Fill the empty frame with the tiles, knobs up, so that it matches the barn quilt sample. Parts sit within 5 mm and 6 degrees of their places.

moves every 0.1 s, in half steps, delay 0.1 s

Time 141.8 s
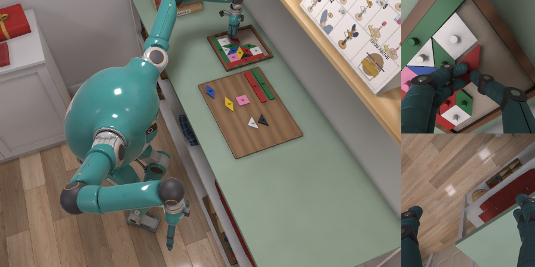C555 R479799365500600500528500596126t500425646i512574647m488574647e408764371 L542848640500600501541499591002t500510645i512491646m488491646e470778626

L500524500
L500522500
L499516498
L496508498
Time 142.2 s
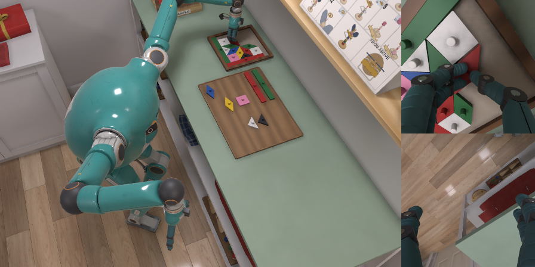C555 R479799365500600500528500596126t500425646i512574647m488574647e408764371 L541852640500600501541499591002t500510645i512491646m488491646e470779626

hold
Lt500501500i500499500m500499500
Lt500503500i500496500m500496500
Lt500505500i500494500m500495500
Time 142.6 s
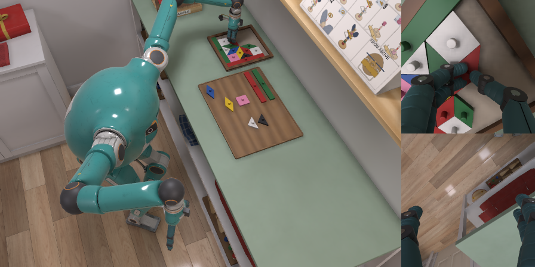C555 R479799365500600500528500596126t500425646i512574647m488574647e408764371 L541853640500600501541499591003t500511645i512491646m488491646e470779626

Lm500495500
hold
hold
L500486500
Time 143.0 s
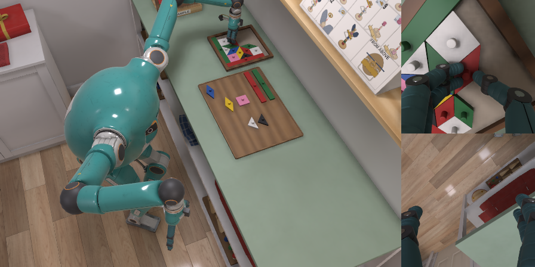C555 R479799365500600500528500596126t500425646i512574647m488574647e408764371 L541853640500600501541499591012t500515645i512485646m488486646e470779626

L499470498
L495460492
L492460479
L485470458e474496504
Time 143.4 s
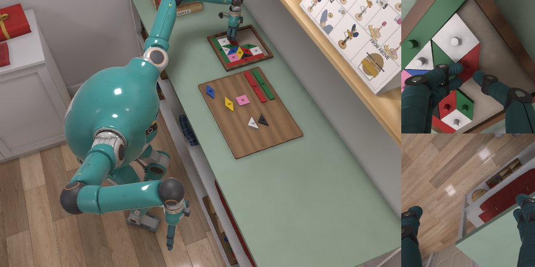C555 R479799365500600500528500596126t500425646i512574647m488574647e408764371 L541848639500600501541499591013t500516645i512485646m488485646e469778626

L477482439
L471492421
L465498408
L463500400
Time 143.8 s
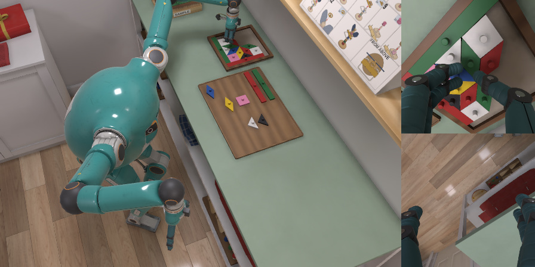C555 R479799365500600500528500596126t500425646i512574647m488574647e408764371 L536844627500600501541499591013t500516645i512485646m488485646e463776627

L463500400498502501500e482496502
L464500402e489500502
L465500401e496498500
L463502400e504500500
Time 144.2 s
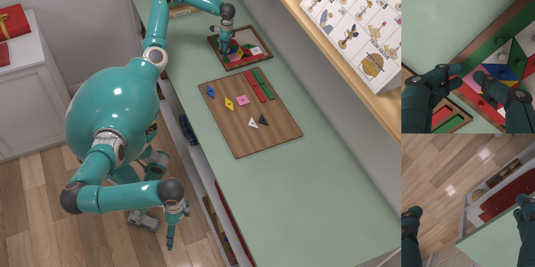C555 R479799365500600500528500596126t500425646i512574647m488574647e408763371 L528844606500600501542499591013t500516645i512485646m488485646e458774627

L463500400e514504500
L463500400e523506499
L464502402e534508497
L465506401e550512492
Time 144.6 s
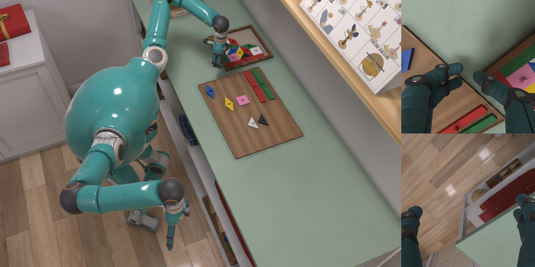C555 R479799365500600500528500596126t500425646i512574647m488574647e408763371 L521844584500600501542499591013t500516645i512485646m488485646e461775627

L466510403e560516490
L468514413
L473516427
L481518448
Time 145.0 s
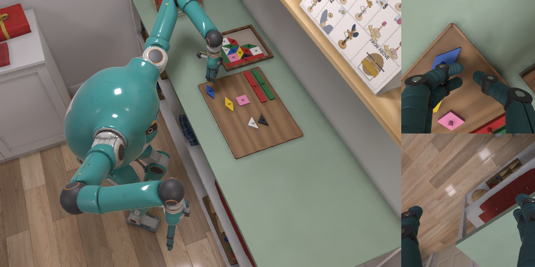C555 R479799365500600500528500596126t500425646i512574647m488574647e408764371 L513846564500600501542499591013t500516645i512485646m488485646e473778625

L488516467
L495510484500500500500
hold
hold
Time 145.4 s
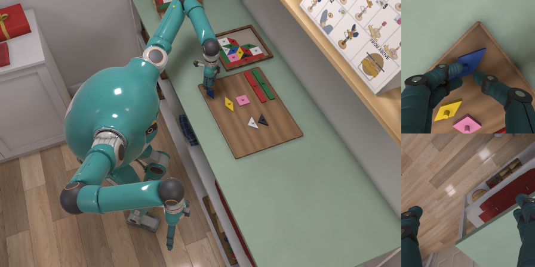C555 R479799365500600500528500596126t500425646i512574647m488574647e408763371 L511849555500600501542499591013t500516645i512485646m488485646e481781623

hold
L499504503
L499510503
L500520500
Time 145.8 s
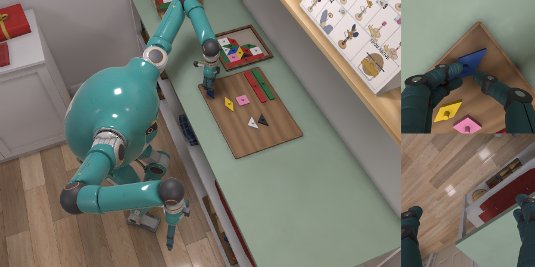C555 R479799365500600500528500596126t500425646i512574647m488574647e408764371 L510850556500600501542499591013t500516645i512485646m488485646e481781623

L500526500t500497500i500504500m500504500
L500520500t500496500
L500512500t500496500i500504500m500504500
Lt500496500i500505500m500505500
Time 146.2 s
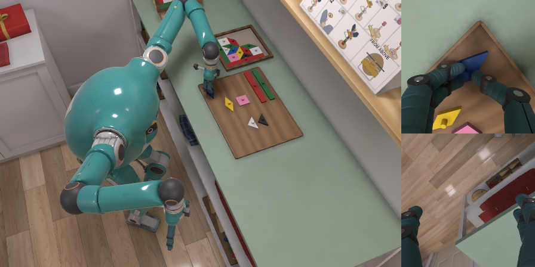C555 R479799365500600500528500596126t500425646i512574647m488574647e408764371 L510854556500600501542499591008t500513645i512488646m488488646e482781623

L500502500t500496500
Lt500496500i500505500m500505500
Lt500501500i500499500m500505500
Lt500499499i500501499m500501499
L500500500t500498499i500501499m500501499
L500488500i500502499
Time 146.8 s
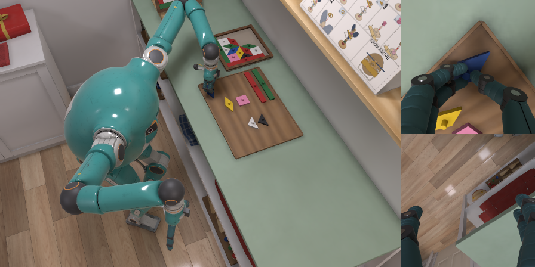C555 R479799365500600500528500596126t500425646i512574647m488574647e408764371 L510854556500600501542499591002t500511645i512491646m488492647e482782623

L501474502500502500500i500502500
L505462508500508500500
L510458520500516500500
L521466536500522500500
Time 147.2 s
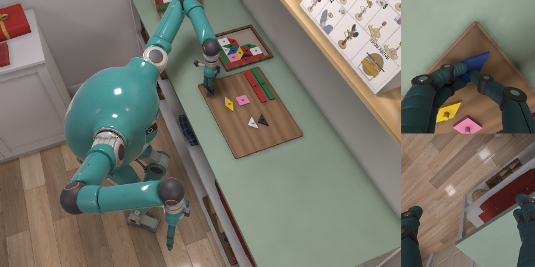C555 R479799365500600500528500596126t500425646i512574647m488574647e408764371 L511848557500600500546499589002t500510645i512491647m488492647e480780623

L531478552500528500500
L541490569500530500500e454476506
L547496581500532500500
L550500586500532500500
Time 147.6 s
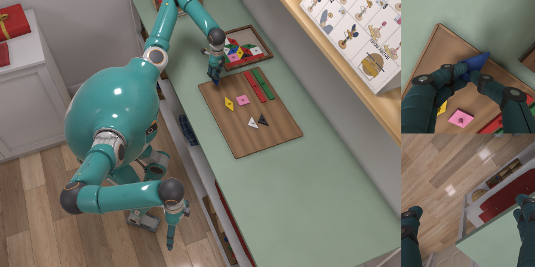C555 R479799365500600500528500596126t500425646i512574647m488574647e408764371 L518844569500600500563500578002t500510645i512491647m488492647e471776625

L551500588500532500500
L551500588502532499500
L550500586502532499500
L550500586502532499500
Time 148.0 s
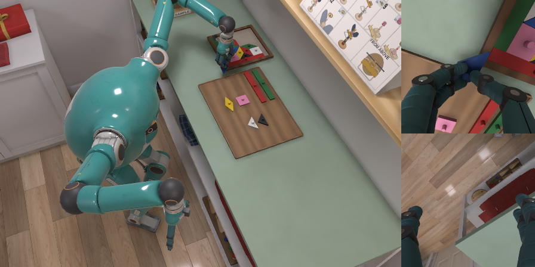C555 R479799365500600500528500596126t500425646i512574647m488574647e408764371 L529844588500600500579500561002t500510645i512491647m488492647e466774625

L550500586500530500500
L550500586500530500500
L550500586502532499500
L550502586501532497500
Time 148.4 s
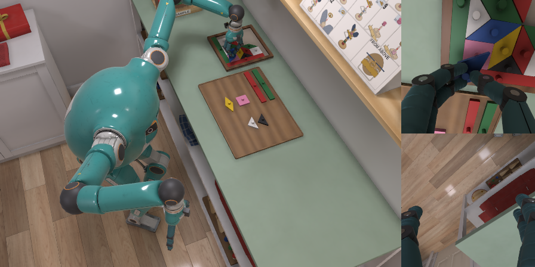C555 R479799365500600500528500596126t500425646i512574647m488574647e408764371 L540844607499600500591501542002t500510645i512491647m488492647e468775625

L550502586501532497500
L552500585502532499500
L551500584502532499500
L546504575502530499500
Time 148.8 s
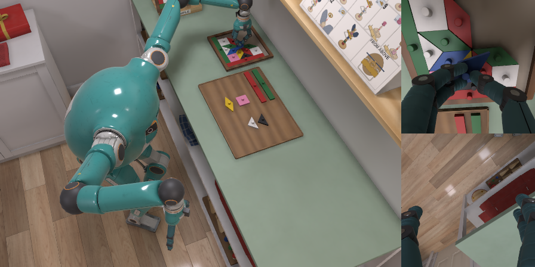C555 R479799365500600500528500596126t500425646i512574647m488574647e408764371 L551844626500600500598500520002t500510645i512491647m488492647e476779624

L536510565502530499500
L527514547502526499500
L517514530502520499500
L509508513
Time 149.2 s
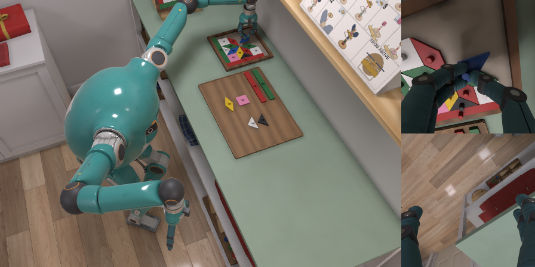C555 R479799365500600500528500596126t500425646i512574647m488574647e408764371 L558846638500600500600500500002t500510645i512491647m488492647e485785622

L502504503500504500500
hold
hold
L500506500502496499500
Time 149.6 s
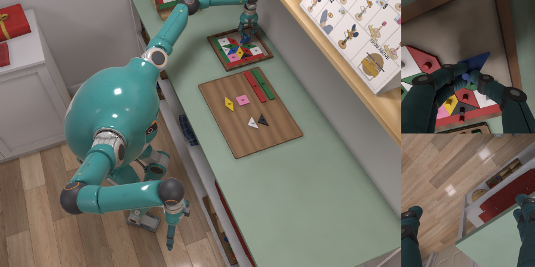C555 R479799365500600500528500596126t500425646i512574647m488574647e408764371 L558847639500600500600500496002t500510645i512491647m488492647e487787622

L502512499502494499500
L501522497500496500500
L502526499
L500522500
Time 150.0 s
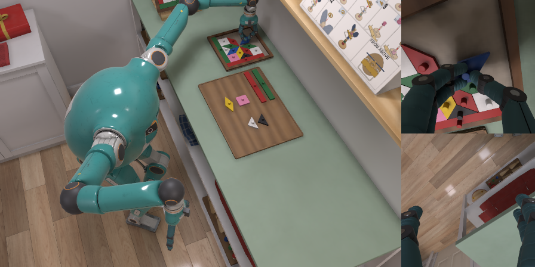C555 R479799365500600500528500596126t500425646i512574647m488574647e408764371 L559850639500600501600500499002t500510645i512491647m488492647e486787622

L500514500
L497508499
L497504499i500502499
Lt500499500i500501500m500501500
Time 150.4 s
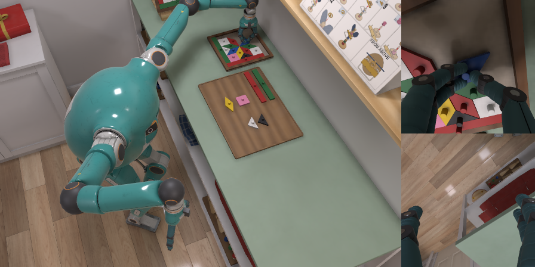C555 R479799365500600500528500596126t500425646i512574647m488574647e408764371 L558853639500600501600500499002t500510645i512491647m488492647e487787622

L499498498t500501500i500499500m500499500
Lt500502500i500497500m500498500
Lt500504500i500496500m500496500
Lt500505500i500495500m500495500
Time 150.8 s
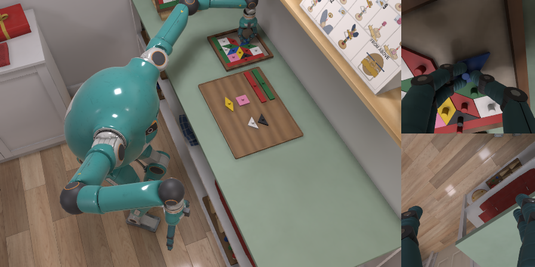C555 R479799365500600500528500596126t500425646i512574647m488574647e408764371 L558853639500600501600500499005t500512646i512490647m488490647e486787622

Li500496500m500495500
Lt500502500
L500496500
L500484500
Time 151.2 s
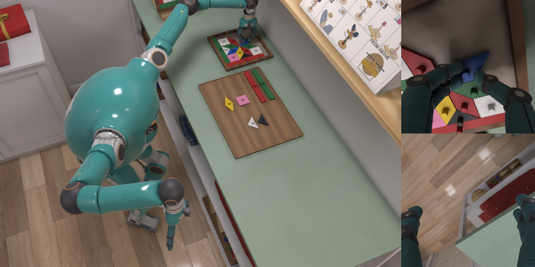C555 R479799365500600500528500596126t500425646i512574647m488574647e408764371 L558853639500600501600500499013t500516646i512485647m488485647e486787622

L501470497500498500500
L498462489500494500500
L494462475500490500500
L488472455500486500500
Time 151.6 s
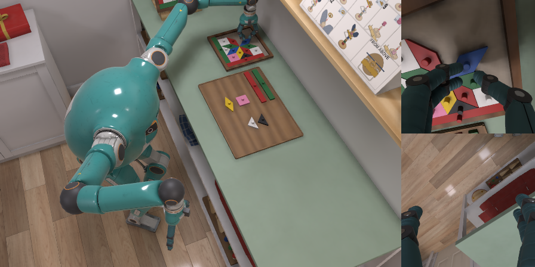C555 R479799365500600500528500596126t500425646i512574647m488574647e408764371 L558847637500600501600500502014t500516646i512485647m488485647e486786622

L484484437500484500500
L479494419500482500500
L475498409498482501500
L475500405498482501500
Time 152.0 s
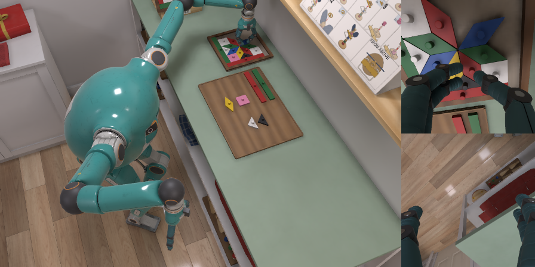C555 R479799365500600500528500596126t500425646i512574647m488574647e408764371 L554844622500600501599499514014t500516646i512485647m488485647e481782623

L474502403498482501500
L476500404500482500500
L476500404500480500500
L475500402498480501500
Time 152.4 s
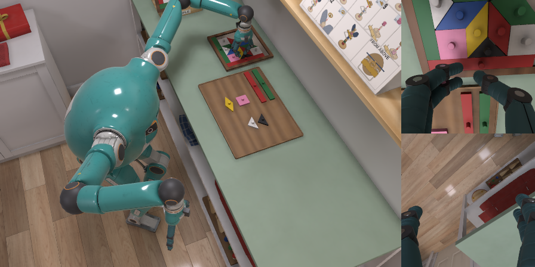C555 R479799365500600500528500596126t500425646i512574647m488574647e408763371 L549844602501600501596499527014t500516646i512485647m488485647e478780623

L474500403498482501500
L475500405498482501500
L476500404498482501500
L476500404500482500500
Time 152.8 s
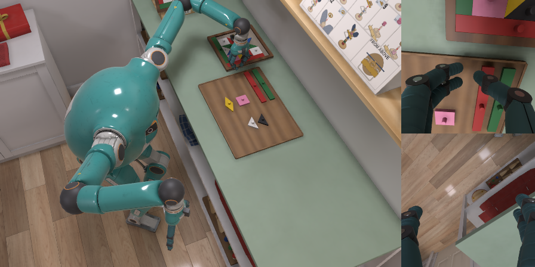C555 R479799365500600500528500596126t500425646i512574647m488574647e408763371 L544844581500600501592499540014t500516646i512485647m488485647e482781623

L476500404500482500500e545516481
L475500405498482501500
L474500400498482501500
L474508403499480503500
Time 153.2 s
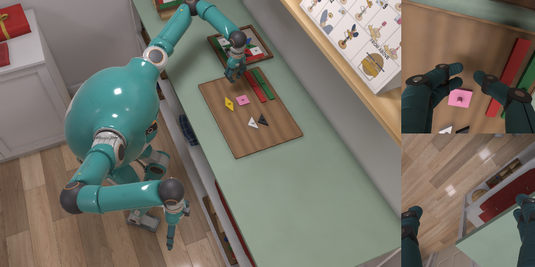C555 R479799365500600500528500596126t500425646i512574647m488574647e408763371 L538844560500600501586499552014t500516646i512485647m488485647e491785619

L476512406500480500500
L479514419500482500500
L483516433498482501500e545514459
L489518453498486501500
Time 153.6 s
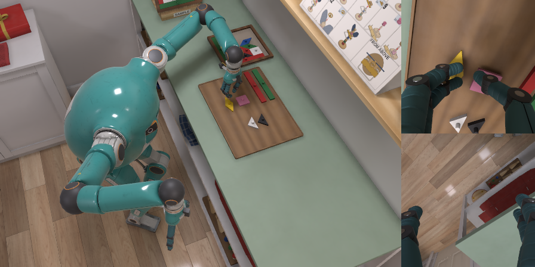C555 R479799365500600500528500596126t500425646i512574647m488574647e408763371 L534847541500600501578500563014t500516646i512485647m488485647e504791610

L493516471500490500500
L497510488500494500500
L499502498
hold
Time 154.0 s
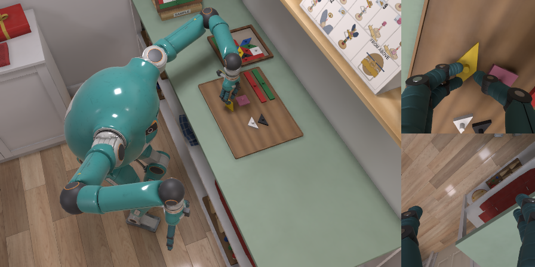C555 R479799365500600500528500596126t500425646i512574647m488574647e408763371 L532849535500600501573500568014t500516646i512485647m488485647e509793605

hold
L500506500
L503512501
L503520501
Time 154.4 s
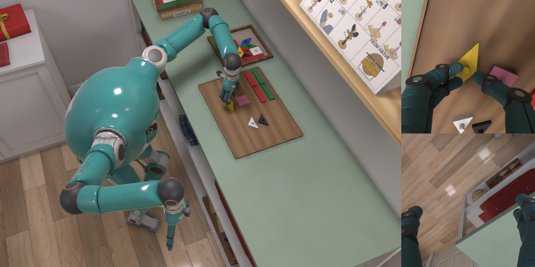C555 R479799365500600500528500596126t500425646i512574647m488574647e408763371 L532850536500600500573500568014t500516646i512485647m488485647e509793606

L500524500t500495500i500505500m500504500
L498520501i500506500m500505500
L500512500t500494500i500506500m500505500
L500506500t500494500i500506500m500505500
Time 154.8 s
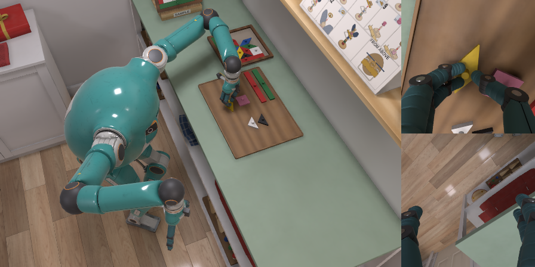C555 R479799365500600500528500596126t500425646i512574647m488574647e408763371 L533854536500600501573500568006t500512646i512489647m488488647e509794606

Lt500495500i500506500m500505500
Lt500499499i500502499m500501499
Lt500498499i500502499m500501499
L500500500
L500488500t500498499i500501499
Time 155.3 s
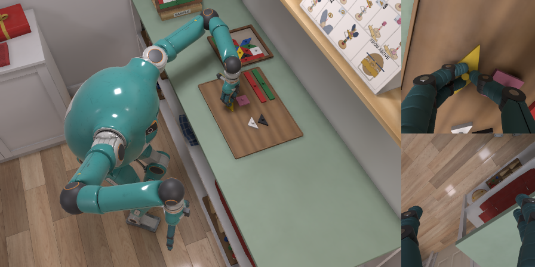C555 R479799365500600500528500596126t500425646i512574647m488574647e408763371 L533854536500600501573500568001t500510646i512492647m488490647e509795606

L501474502
L502462511500502500500
L504458521500504500500
L508466542500508500500
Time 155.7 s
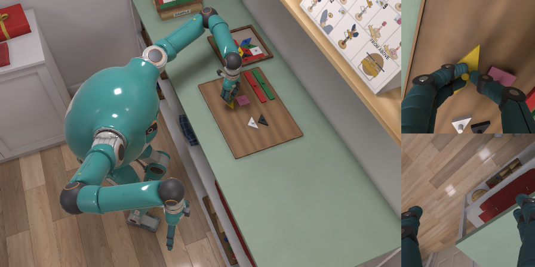C555 R479799365500600500528500596126t500425646i512574647m488574647e408763371 L533848537500600501574500567001t500510646i512492647m488490647e508793606

L511476562500510500500
L512488582500508500500
L515496595500508500500
L517500601500510500500
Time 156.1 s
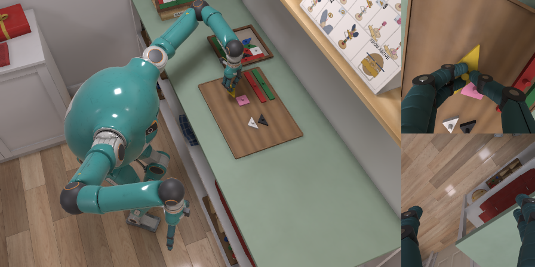C555 R479799365500600500528500596126t500425646i512574647m488574647e408763371 L535844552500600500578500563001t500510646i512492647m488490647e499788614

L518500602500510500500
L518500602500510500500
L517500601500510500500
L517500601502510499500
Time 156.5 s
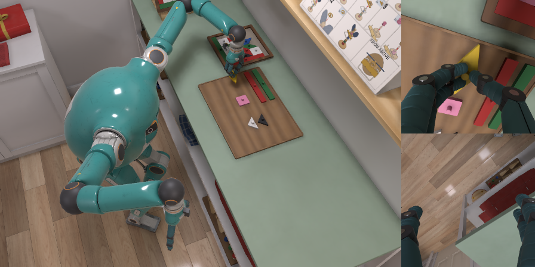C555 R479799365500600500528500596126t500425646i512574647m488574647e408763371 L539844574500600500582500557001t500510646i512492647m488490647e484783622

L518500602502508499500
L518500602500508500500e466490510
L517500601500510500500
L517500601502510499500
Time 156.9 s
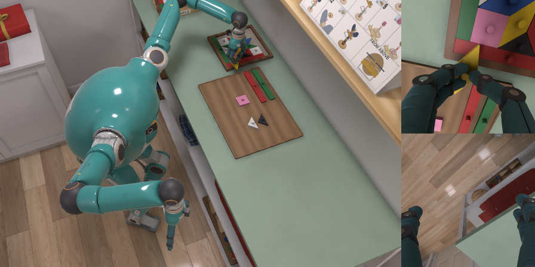C555 R479799365500600500528500596126t500425646i512574647m488574647e408763371 L542844596500600500586500551001t500510646i512492647m488490647e475779624

L518502602502510499500
L518500600500510500500
L518500600500510500500
L517500601502510499500
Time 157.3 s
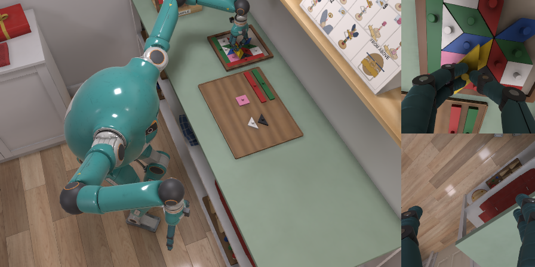C555 R479799365500600500528500596126t500425646i512574647m488574647e408763371 L546844618500600500589500545001t500510646i512492647m488490647e473778625

L516502599502510499500
L515506590502510499500
L512510575502508499500
L510514553502508499500
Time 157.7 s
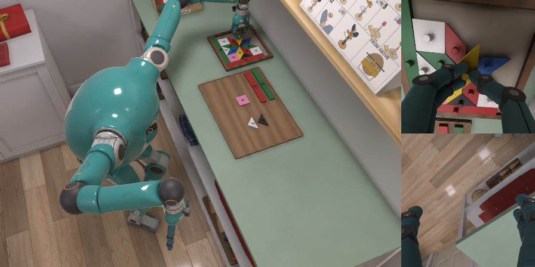C555 R479799365500600500528500596126t500425646i512574647m488574647e408763371 L549845638500600500592500538001t500510646i512492647m488490647e476780625

L507514533502506499500
L502508515
L500502504
hold
